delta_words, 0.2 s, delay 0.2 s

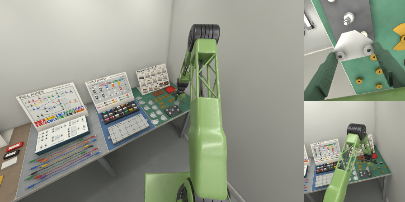R 269 809 832, 0 100 0, -48 0 88, 68. Base. Head -1 44. Camera 919, 0 69 72, 100 0 0

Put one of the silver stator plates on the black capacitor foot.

R down 16 tipaway 0 close 10 B500500500 E499500
